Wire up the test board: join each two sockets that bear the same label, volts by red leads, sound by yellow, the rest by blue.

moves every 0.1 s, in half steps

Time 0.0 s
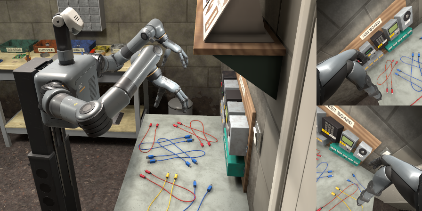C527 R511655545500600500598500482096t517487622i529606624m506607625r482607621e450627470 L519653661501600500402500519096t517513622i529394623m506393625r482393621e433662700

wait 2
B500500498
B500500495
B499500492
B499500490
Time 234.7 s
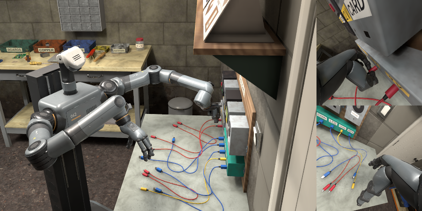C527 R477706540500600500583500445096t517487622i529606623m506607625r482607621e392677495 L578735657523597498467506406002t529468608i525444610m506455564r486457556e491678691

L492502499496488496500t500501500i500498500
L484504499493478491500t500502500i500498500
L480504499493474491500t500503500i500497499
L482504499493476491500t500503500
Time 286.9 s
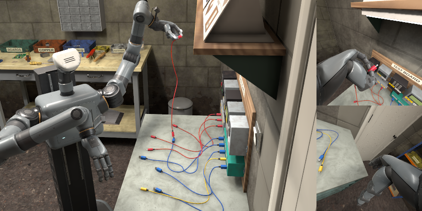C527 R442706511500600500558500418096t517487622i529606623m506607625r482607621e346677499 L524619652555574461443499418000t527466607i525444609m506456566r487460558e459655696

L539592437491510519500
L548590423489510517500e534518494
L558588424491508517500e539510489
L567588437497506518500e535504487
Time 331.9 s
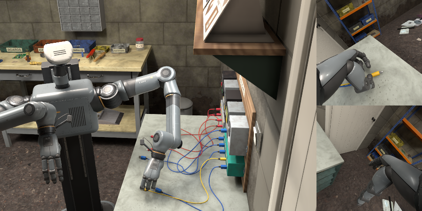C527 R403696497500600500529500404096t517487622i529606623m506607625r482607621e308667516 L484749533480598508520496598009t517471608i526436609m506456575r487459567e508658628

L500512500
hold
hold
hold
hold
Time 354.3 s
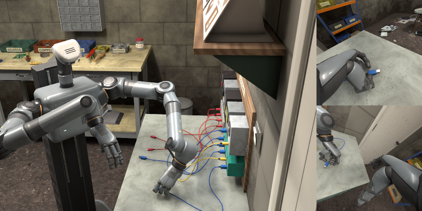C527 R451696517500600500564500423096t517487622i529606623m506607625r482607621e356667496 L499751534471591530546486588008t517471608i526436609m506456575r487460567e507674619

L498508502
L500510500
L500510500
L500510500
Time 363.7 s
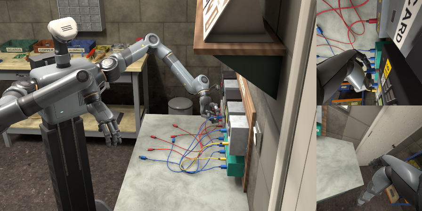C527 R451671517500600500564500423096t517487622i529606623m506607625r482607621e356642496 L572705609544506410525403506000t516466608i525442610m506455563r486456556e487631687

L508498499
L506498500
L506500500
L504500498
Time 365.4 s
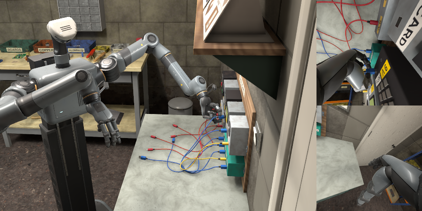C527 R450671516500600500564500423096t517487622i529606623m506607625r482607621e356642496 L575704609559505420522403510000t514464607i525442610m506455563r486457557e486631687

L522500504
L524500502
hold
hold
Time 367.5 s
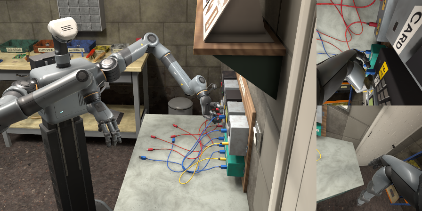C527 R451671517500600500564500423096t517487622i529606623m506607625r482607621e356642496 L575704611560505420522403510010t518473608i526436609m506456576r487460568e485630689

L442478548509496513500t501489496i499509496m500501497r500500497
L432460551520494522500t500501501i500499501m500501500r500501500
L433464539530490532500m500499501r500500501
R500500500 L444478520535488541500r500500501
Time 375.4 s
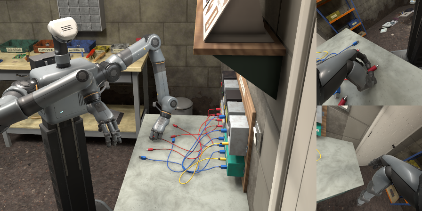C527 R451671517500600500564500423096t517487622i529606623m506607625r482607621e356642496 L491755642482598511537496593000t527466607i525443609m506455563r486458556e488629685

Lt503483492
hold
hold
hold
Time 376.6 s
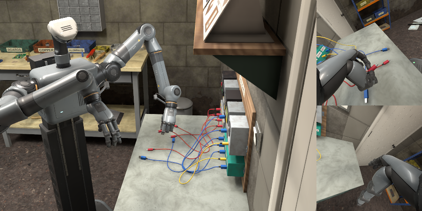C527 R451671517500600500564500423096t517487622i529606623m506607625r482607621e356642496 L506733623479598501488496599001t528466607i525443609m506455563r486457557e481615683

L575442413500422498500
L570438419500420498500
L566438425502420498500
L561444434502422498500
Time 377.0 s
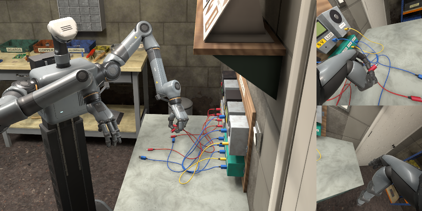C527 R451671517500600500564500423096t517487622i529606623m506607625r482607621e356642496 L519722607482598491440496580000t528466607i525443609m506455563r486457557e478613684

L558448442502422498500
L554450448500420498500
L547452455500420498500
L541456463502420500500
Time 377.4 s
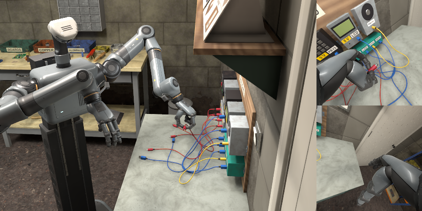C527 R451671517500600500564500423096t517487622i529606623m506607625r482607621e356642496 L531710594491598482403495525000t528466607i525443609m506455563r486457557e482620686

L534462470502422500500
L528468478502422500500
L525472486502420502500
L521482493502420502500
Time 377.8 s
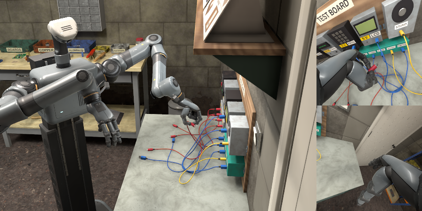C527 R451671517500600500564500423096t517487622i529606623m506607625r482607621e356642496 L538703590500598479406493467001t528466607i525443609m506455563r486457557e493631680

L520490499502420502500
L534500504502420502500
L551508510502422502500
L565524515500424502500
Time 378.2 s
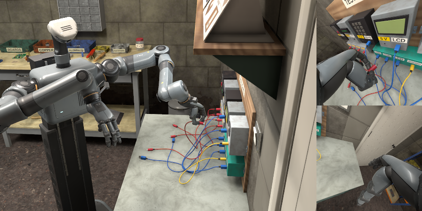C527 R451671517500600500564500423096t517487622i529606623m506607625r482607621e356642496 L547703592510598482441491420001t528466607i525443609m506455563r486457557e502643668

L573534515500432502500
L576526508500458500500
L568510499
L546500497
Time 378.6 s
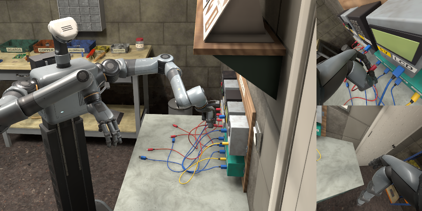C527 R451671517500600500564500423096t517487622i529606623m506607625r482607621e356642496 L562708593514598485464491407001t528466607i525443609m506455563r486457557e506651658

L522498500
L508498501
hold
hold
hold
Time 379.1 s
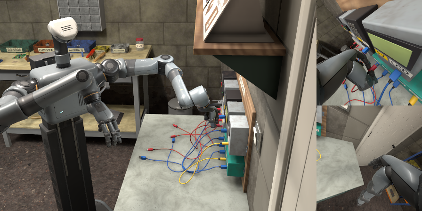C527 R451671517500600500564500423096t517487622i529606623m506607625r482607621e356642496 L564707593514598485463491408001t528466607i525443609m506455563r486457557e507652657

L506498498
L512494497
L516494495
L516496495500500498500
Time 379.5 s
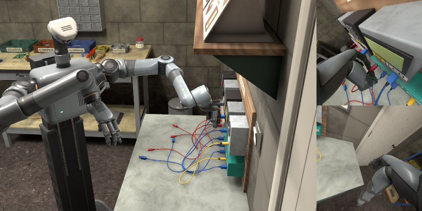C527 R451671517500600500564500423096t517487622i529606623m506607625r482607621e356642496 L567706592514598485463491408001t528466607i525443609m506455563r486457557e507652656

L512498497
L510498499
L508498501
L506498500
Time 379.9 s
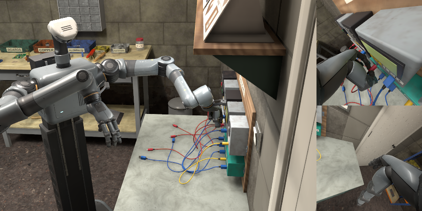C527 R451671517500600500564500423096t517487622i529606623m506607625r482607621e356642496 L569706592515598485463491408001t528466607i525443609m506455563r486457557e507653654

L504500498
L504500498
hold
hold
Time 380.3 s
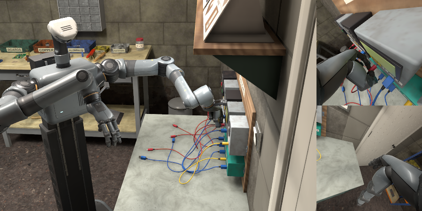C527 R451671517500600500564500423096t517487622i529606623m506607625r482607621e356642496 L570706592515598485463491408001t527466607i525443609m506455563r486457557e507653654

L504500498498496494500
L508500499497494490500
L508500501497492488500
L510500501497492488500
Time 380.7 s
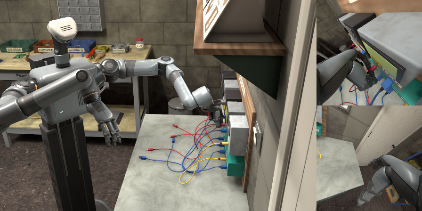C527 R450671517500600500564500423096t517487622i529606623m506607625r482607621e356642496 L570706591523596484467492406001t527466607i525443609m506455563r486457557e507653654

L512500501499494492500
L514500499
L516500499
L518498499
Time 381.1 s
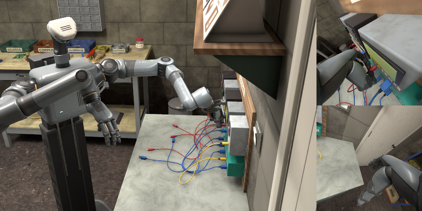C527 R450671517500600500564500423096t517487622i529606623m506607625r482607621e356642496 L571706591525595484468492406001t526466607i525443609m506455563r486457557e507654654

hold
hold
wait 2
L508500501t501491496i499510494
L504500500t499500500i500501500
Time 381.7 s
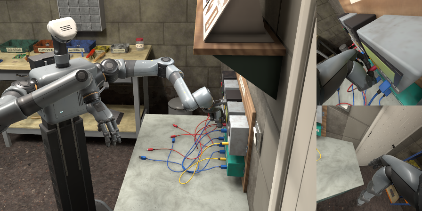C527 R450671517500600500564500423096t517487622i529606623m506607625r482607621e356642496 L572706591525595484468492406001t526466607i525443609m506455563r486457557e507654653

L502500500t500501500i500499500
L500500500t500501500i500499500
Lt501501500i500498500
L498500500t501502500i500498499
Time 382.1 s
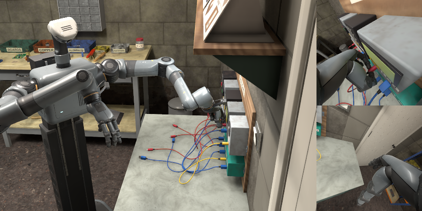C527 R451671517500600500564500423096t517487622i529606623m506607625r482607621e356642496 L572706591525595483468492406004t526469607i525440610m506455563r486457557e507654654

Lt498508502i501491499m500501504r500501504
Lt494508502i501491499m500502507r500502506
Lt493504500i500494500m500502507r500502507
Lt495499499i500499500m500500506r500501505
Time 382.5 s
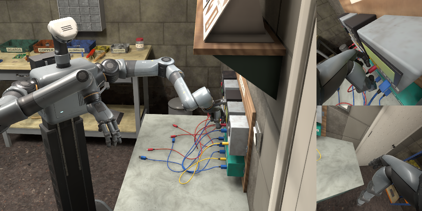C527 R451671517500600500564500423096t517487622i529606623m506607625r482607621e356642496 L572706591525595484468492406014t520475608i526432609m506457570r487460563e507654654

Lt497498499i500501500m500499505r500500504
L500500500
Lt499500500i500501500m500500502
L498500500r500500501
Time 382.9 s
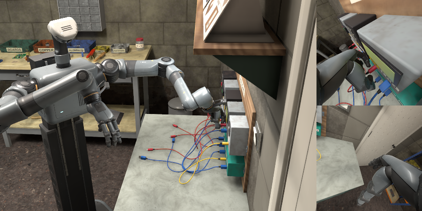C527 R451671517500600500564500423096t517487622i529606623m506607625r482607621e356642496 L572706591525595484468492406013t518474608i526433609m506456575r487460566e507654654

hold
L500500502
hold
hold
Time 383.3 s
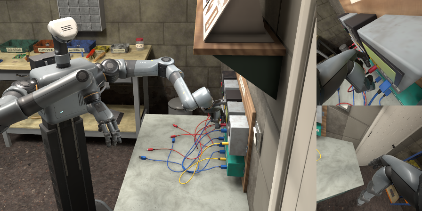C527 R451671517500600500564500423096t517487622i529606623m506607625r482607621e356642496 L572706591525595484468492406013t517474608i526433609m506456575r487460567e507654654

L481480507t500499500i500501500
L461458509500502500500t500495498i499505498m500500499r500500499
L438452497496518500500t500499500i500501500m500499500r500501500
L419458480490536499500t501495499i500504499m500500498r500500498
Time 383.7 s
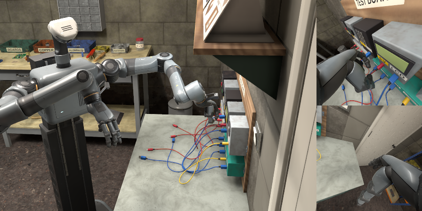C527 R451671517500600500564500423096t517487622i529606623m506607625r482607621e356642496 L564700592525595481463491408008t517471607i526436608m506456574r487460566e506649660

L416478464486552501500t500500501i500500501m500500501r500500501
L421498452486564503500t500499500i500502500m500501500r500499500
L426510448488568503500t499502501i500499501m500500501r500500501
L429512451488570505500
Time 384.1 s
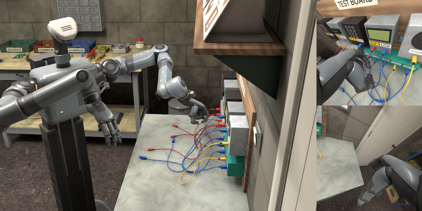C527 R451671517500600500564500423096t517487622i529606623m506607625r482607621e356642496 L544698581509592463423483439008t517471608i525437609m506456575r487460566e501642671

L439512453489570507500t500501500
L449512456492568505500i500499500
L463510463494556504500
L476508472496542504500
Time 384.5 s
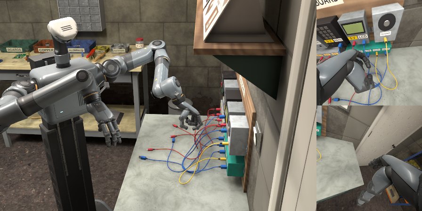C527 R451671517500600500564500423096t517487622i529606623m506607625r482607621e356642496 L533700572488591459405478479009t517471607i526436609m506456575r487460567e498638675

L491504485498524504500
L498500496
L500498500500502500500
hold
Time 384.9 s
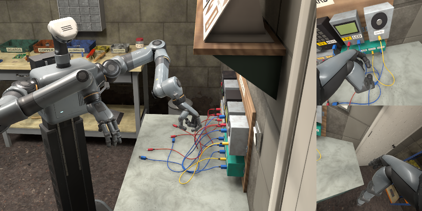C527 R451671517500600500564500423096t517487622i529606623m506607625r482607621e356642496 L532701571484590460404477486009t517471607i526436609m506456575r487460567e497637676

hold
B500500501
B500500510
B500500526
R502500502 L502500504 B500500545
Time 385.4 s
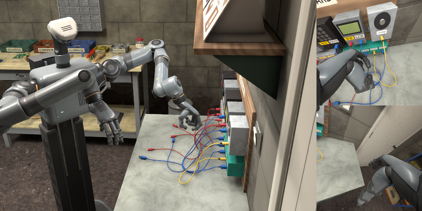C527 R453671518500600500567500425096t517487622i529606623m506607625r482607621e360642496 L533701575485590460404477483009t517471607i526436609m506456575r487460567e496637679

B500500558
R504498506 B500500564
R502498504 B500500564
L498500500 B500500558
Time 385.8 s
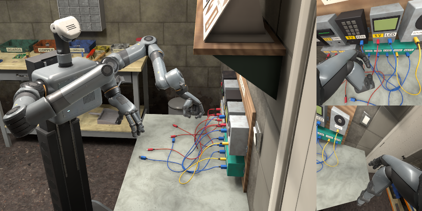C527 R472671535500600500579500439096t517487622i529606623m506607625r482607621e383642494 L540701605492590458409476466009t517471607i526436609m506456575r487460567e483637700

B500500547
B500500531
B500500513
R498500496 L498500494
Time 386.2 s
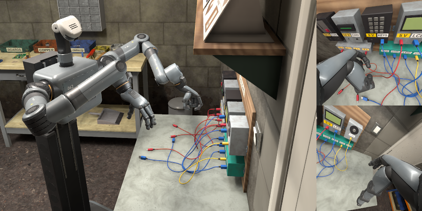C527 R480671545500600500585500447096t517487622i529606623m506607625r482607621e397642495 L540701622497590457413476457009t517471607i526436609m506456575r487460567e474637710

hold
L500498496
R498500500
hold
